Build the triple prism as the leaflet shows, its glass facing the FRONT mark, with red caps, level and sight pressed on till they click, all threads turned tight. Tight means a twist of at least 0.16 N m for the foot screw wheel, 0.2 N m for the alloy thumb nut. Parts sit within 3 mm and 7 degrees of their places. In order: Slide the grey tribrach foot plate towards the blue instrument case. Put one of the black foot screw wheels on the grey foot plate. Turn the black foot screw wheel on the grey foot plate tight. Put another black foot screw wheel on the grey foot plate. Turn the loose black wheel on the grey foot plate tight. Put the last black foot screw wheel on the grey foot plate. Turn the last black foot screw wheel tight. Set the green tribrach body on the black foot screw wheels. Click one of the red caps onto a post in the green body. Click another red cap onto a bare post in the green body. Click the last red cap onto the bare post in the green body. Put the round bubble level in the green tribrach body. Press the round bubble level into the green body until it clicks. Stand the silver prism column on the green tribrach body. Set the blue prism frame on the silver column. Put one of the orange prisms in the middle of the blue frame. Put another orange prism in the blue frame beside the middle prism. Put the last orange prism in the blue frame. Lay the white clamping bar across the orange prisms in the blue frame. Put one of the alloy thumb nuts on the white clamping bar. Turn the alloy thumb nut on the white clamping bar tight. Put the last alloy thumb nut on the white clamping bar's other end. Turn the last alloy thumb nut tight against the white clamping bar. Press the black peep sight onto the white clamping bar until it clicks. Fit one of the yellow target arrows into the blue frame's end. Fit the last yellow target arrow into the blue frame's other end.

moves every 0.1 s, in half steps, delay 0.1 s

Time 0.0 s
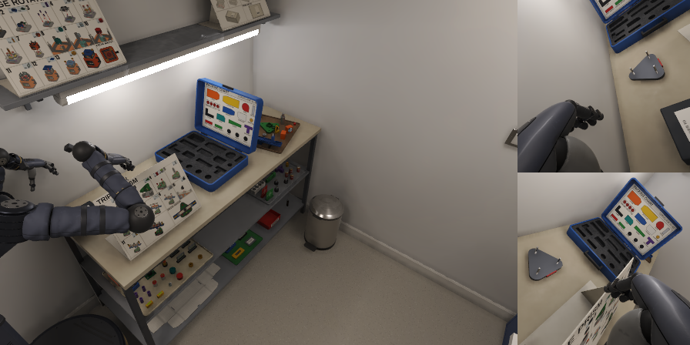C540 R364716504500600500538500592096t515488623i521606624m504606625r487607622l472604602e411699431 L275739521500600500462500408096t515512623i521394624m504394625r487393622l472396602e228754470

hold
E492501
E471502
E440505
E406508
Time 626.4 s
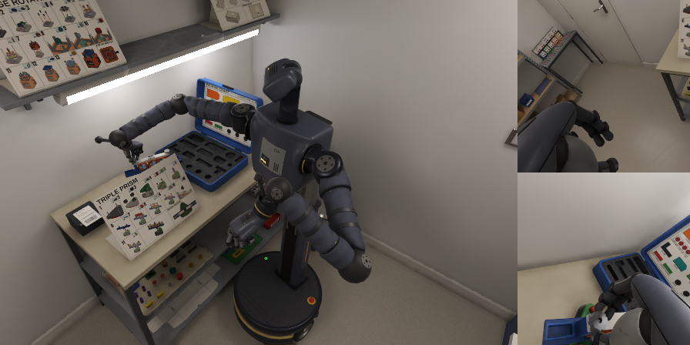C540 R357745569500600500507500600022t514529624i524568626m505565625r490543556l478542551e419680588 L495700410500600500593499537021t515471625i524435625m507435625r490459566l479461560e576699388

Rt501494500i500504500m500507500r500499502l500500502
Ri500502500m501507500r500498506l500499503
Rm501504500r500498504l501498506
R500500502t500498501m501501500r500499506l501498505
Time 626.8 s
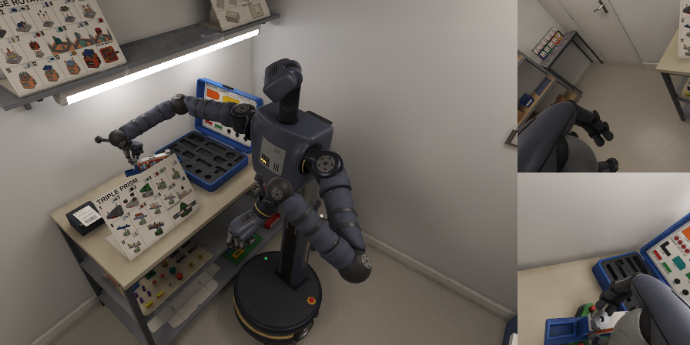C540 R357745568500600500508500600033t515524624i524571626m506573625r490541560l478540554e419680588 L495701409500600500593499537021t515471625i524435625m507435625r490459566l479461560e576699388

Rm500499500r500499505l500500503
R500498504l500500502
R498498504500492500500m500499500r500500502l500500502
R498498504500464500500r500500501
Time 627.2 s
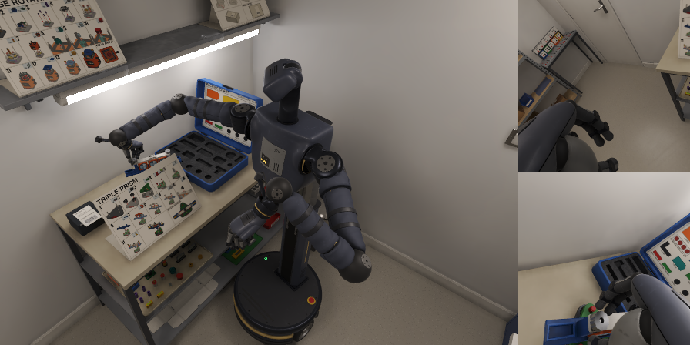C540 R357745569500600500507500600034t514523625i524571626m506572625r490540565l478540558e419680588 L495701410500600500593499537021t515471625i524435625m507435625r490459566l479461560e576699388

R500500502500434500500r500500501
R502500502498410500500
R504500502498396500500
R504498502500390500500
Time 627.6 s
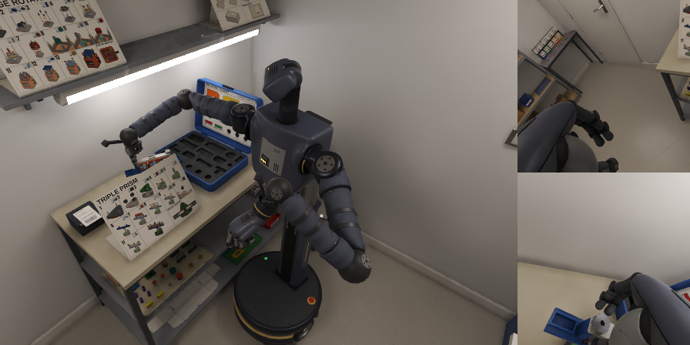C540 R356745569501600500456500590034t514523625i524571626m506571625r490540566l478540559e424678598 L495701409501600500593499537021t515471625i524435625m507435625r490459566l479461560e576699388

R504498500500388500500
R502500500498388500500
R500500500496392500500e559488555
R500498502498404502500
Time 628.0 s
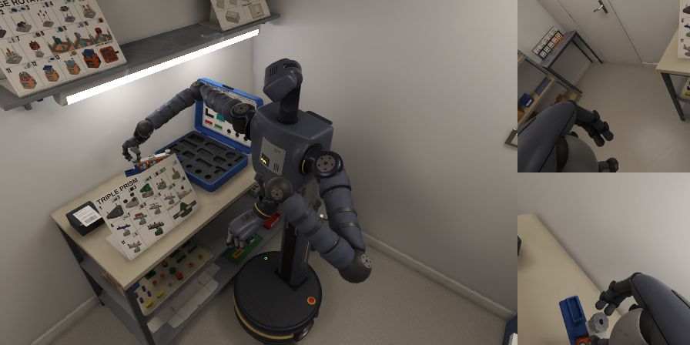C540 R357746569502600501402501519034t514523625i524571626m506571625r490540566l478540559e440674615 L495701410500600500593499537021t515471625i524435625m507435625r490459566l479461560e575699388

R500498502498416502500
R500498502498426500500
R498498502498436500500e508502508
R496498502498442500500
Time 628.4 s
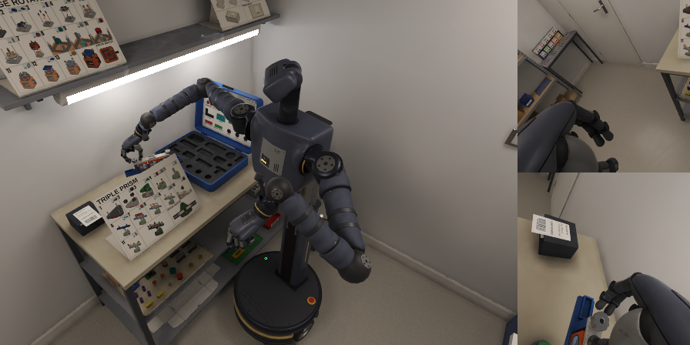C540 R357745570501600501407501464034t514523625i524571626m506571625r490540566l478540559e445674618 L495701410500600500593499537021t515471625i524435625m507435625r490459566l479461560e575699388

R498500500498442500500
R500500502498440500500
R498500502498438500500
R498500500500430500500
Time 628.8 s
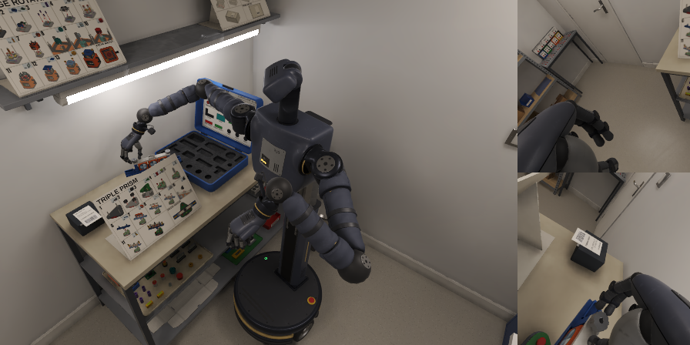C540 R357745570501600500427501432034t514523625i524571626m506571625r490540566l478540559e444675617 L495700410500600500593499537021t515471625i524435625m507435625r490459566l479461560e575699388

R498500498500420500500t501505500i500495500m500496500
R498498498498408500500t501506500i500494500m500495500
R498498500498400500500t500506500i500494500m500495500
R498500500500406502500t500505500i500494500m500495500e423508416
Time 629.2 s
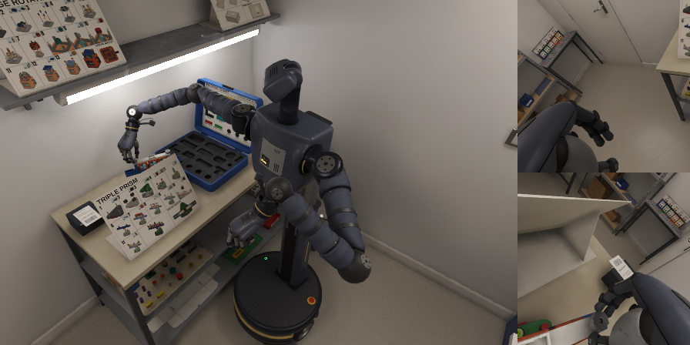C540 R357745570501600500489500401024t515528625i524566626m506567625r490540566l478540559e430677605 L495700410500600500593500537021t515471625i524435625m507435625r490459566l479461560e575699388

R500500498500420500500t500505500i499499500m500495500
R500498498500452500500t500500499m500495500
R502502500t500506498i499495499m500499499
Rt500512497i499491498m500497498r500500497l501500498
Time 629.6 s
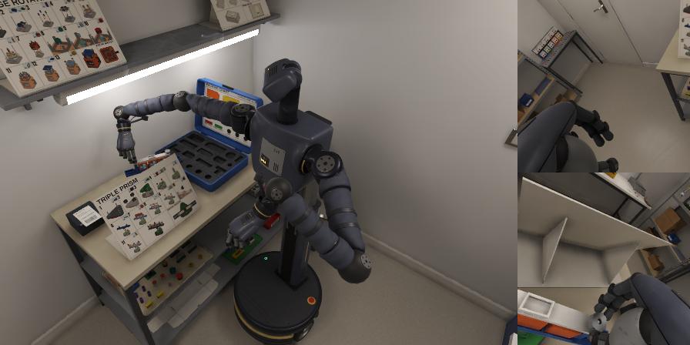C540 R356745570500600499526499403021t516529625i524566626m506563626r490540566l478540559e422679594 L495701409501600500593499537021t515471625i524435625m507435625r490459566l479461560e576699388

R502500504502506500500t500515496i499491498m500496498
R502502502502532500500r500500497l501500497
R502502502500562500500i499491497m500495498r500500497
R502500502500586500500t502514496m500494498r500500497l501500498
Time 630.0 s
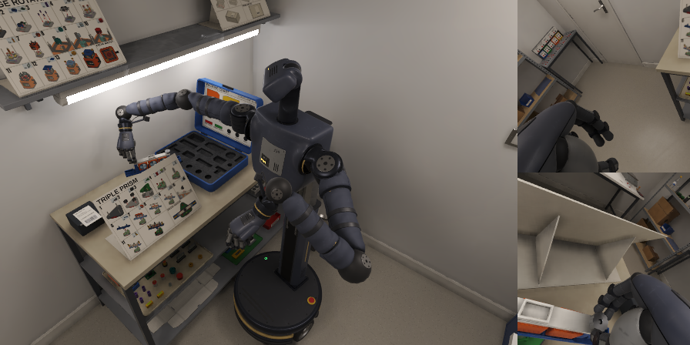C540 R356745570500600500504500400018t513531624i524564626m506563625r490540563l479540556e427678601 L495701409501600500593499537021t515471625i524435625m507435625r490459566l479461560e576699388

R504500502500598500500t504516495i499490497m499493497r500500497l500500498
R504500500500594500500t504518494i498490497m499492497r500500497l500500498
R502500500500586500500t505519494l500500498e557496547
R500502498500576502500r500501497l500501498
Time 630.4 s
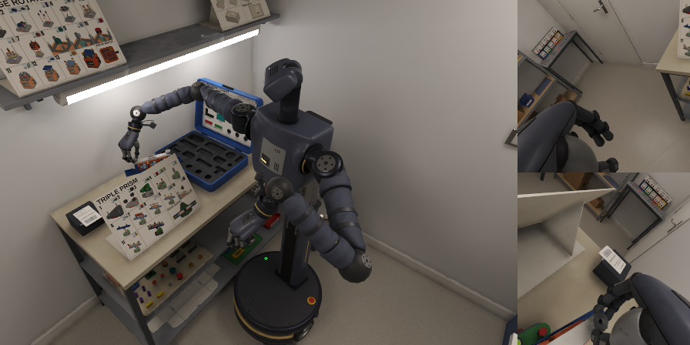C540 R357745570501600501441501420017t513531624i524563626m506563625r490540559l479540554e440676615 L495700410500600500593500537021t515471625i524435625m507435625r490459566l479461560e575699388

R502500498500568502500i498489497l500501498
R502500498500562500500
R502500498500558500500
R502500498500558500500r500501499l500501499
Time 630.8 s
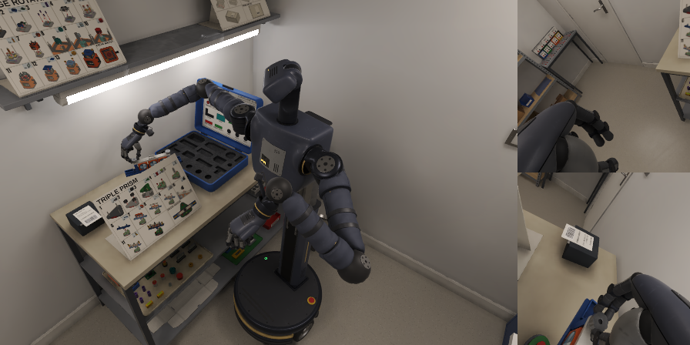C540 R357745570501600500411501455017t514531624i524564626m506563625r490541557l478541552e445674618 L495700410500600500593499537021t515471625i524435625m507435625r490459566l479461560e575699388

R502500498500560500500e500502502
R500500498500566500500
R500500496500576500500r499501499
R500500496500590500500
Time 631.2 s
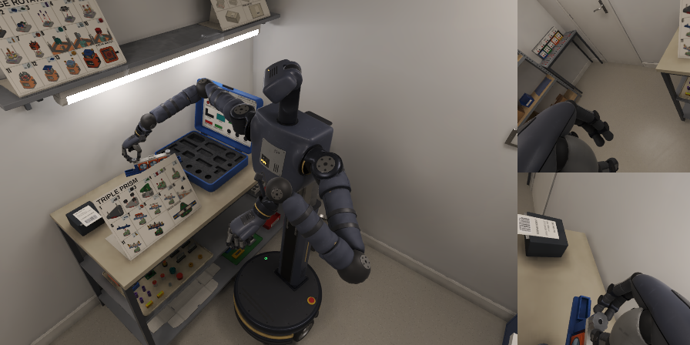C540 R357745570501600500400501495017t514531624i524564626m506563625r490542556l478542551e444674618 L495701410501600500593499537021t515471625i524435625m507435625r490459566l479461560e575699388

R498500496502602500500
R498500496502608500500
R498500496502610500500e432514434
R498500498502612498500
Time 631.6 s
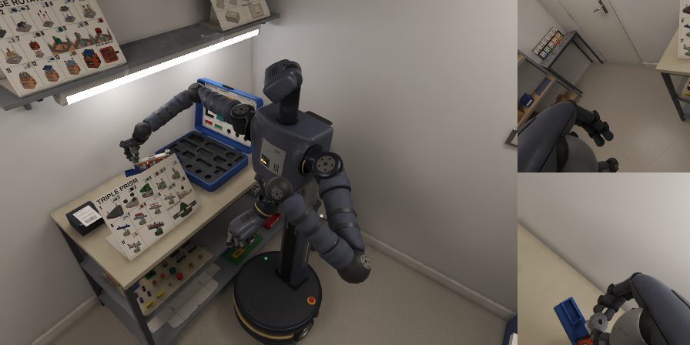C540 R357745570500600499423500564017t514531624i524563626m506563625r490542556l478542551e435677610 L495700410500600500593500537021t515471625i524435625m507435625r490459566l479461560e575699388

R498500498500610498500e435510419
R500500496500598498500
R500498498502584498500t504515495i498491497m500494497r500501500
R500498498502556498500t501506499i499497499m500498499
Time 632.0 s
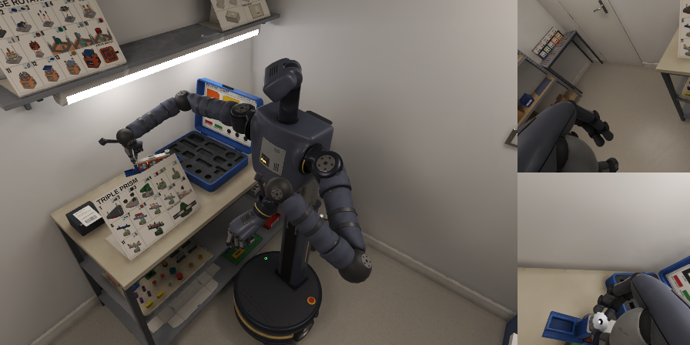C540 R356745570500600500495500600017t514531624i524563626m506563625r490542556l478542551e420680591 L495701410500600500593499537021t515471625i524435625m507435625r490459566l479461560e576698388

R500498498500530498500t500499500i500501500m500501500r500499500
R502498498t500498500i500502500m500502500r500499500
R502498498500504500500t501497500i500503500m500503500
Rt501496500i500504500m500504500
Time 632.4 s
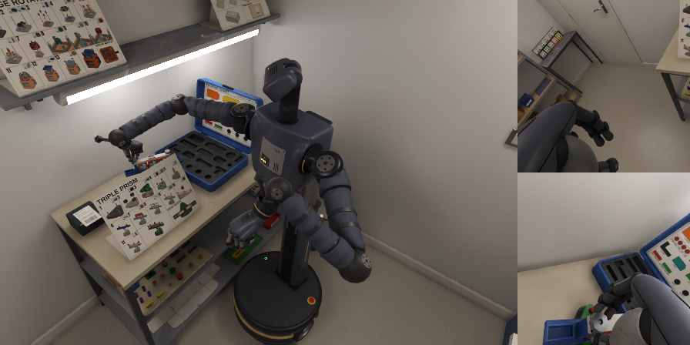C540 R356745569500600500508500600022t514529624i524566626m506566625r490542556l478542551e419680588 L495700410500600500593499537021t515471625i524435625m507435625r490459566l479461560e576698388

Rt501494500i500506500m500507500r500498502l500500502
Rr500499506l500499503
Ri499502499m500503500l501497504
R502500502500496500500r500500504l501498505
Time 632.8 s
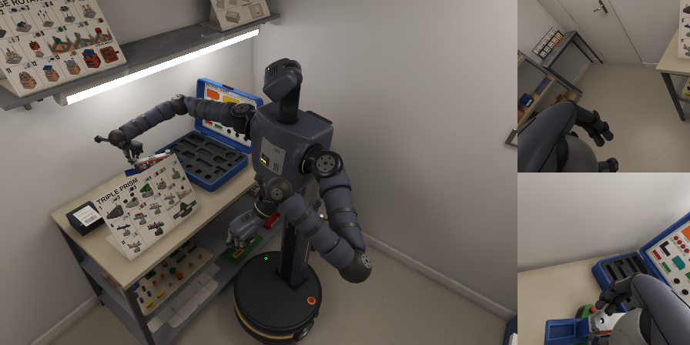C540 R356745569500600500508500600034t515523624i524571626m506572625r490540561l478540554e419680588 L495701410501600500593499537021t515471625i524435625m507435625r490459566l479461560e576698388

R502500502500470500500r500500502l500500503
R502500502500440500500r500500502l500500503
R502500502498414500500r500500502
R502500502498398500500r500500502l501499502
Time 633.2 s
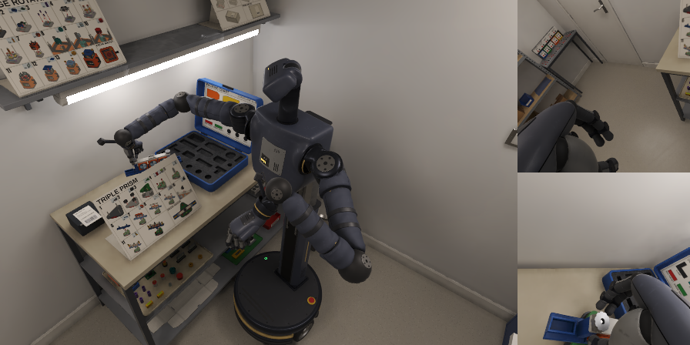C540 R356746569500600500469500595034t515523624i523571625m506572625r490540564l478539558e424679597 L495701409501600500593499537021t515471625i524435625m507435625r490459566l479461560e576698388

R504498502500390500500r500500502
R504498502500388500500r500500502
R502500502498388500500e566484568
R500500502498390500500
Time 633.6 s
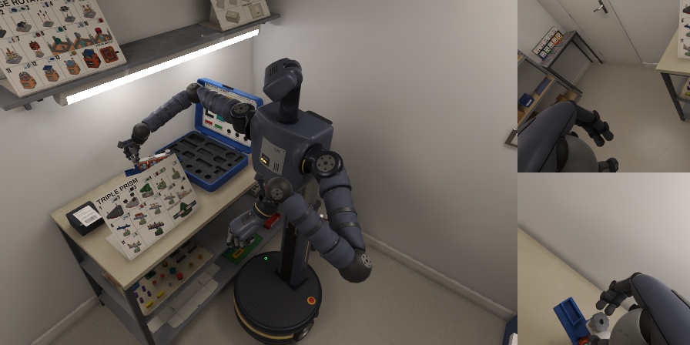C540 R357746570501600500410501543034t515523624i523571625m506572625r490540566l479539559e437675612 L495701410500600500593499537021t515471625i524435625m507435625r490459566l479461560e576699388

R500498502498400500500e550494541 Le500502500
R500498502498412500500
R500500500498424502500
R498500502498434502500
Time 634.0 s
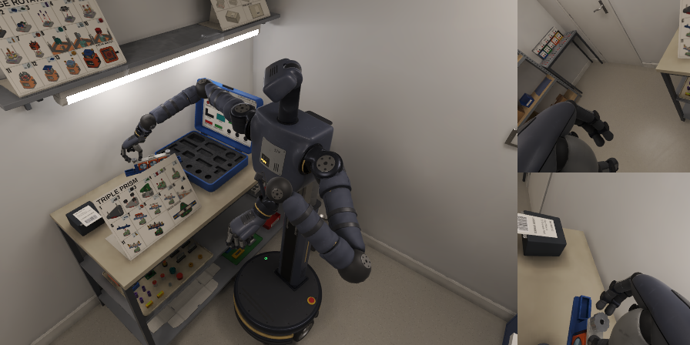C540 R357746570501600501403501477034t515523624i523571625m506572625r490540566l479539559e444674618 L495700410500600500593500537021t515471625i524435625m507435625r490459566l479461560e575699388

R496498502498442500500
R498500502498444500500
R500500502498442500500
R498500502500438500500
